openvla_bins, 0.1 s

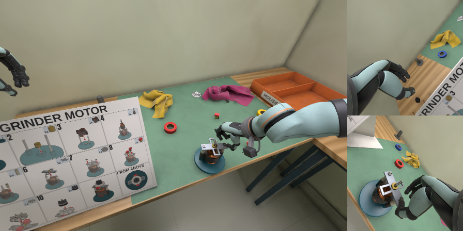R 173 95 496, -1 73 68, -53 -58 62, 11, tips 15 23 91, 14 56 92, 6 37 63. L -347 -64 320, -2 73 69, 22 67 -71, 23, tips 13 -22 104, 20 -57 105, 5 -57 106. Base. Camera 506, 2 -73 -69

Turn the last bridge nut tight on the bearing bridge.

128 129 129 127 110 111 35 128 128 128 128 128 128 128 128 128 128 128 128 128 128 128 72 128 128 128 128 128 128 128 128 128 128 128 128
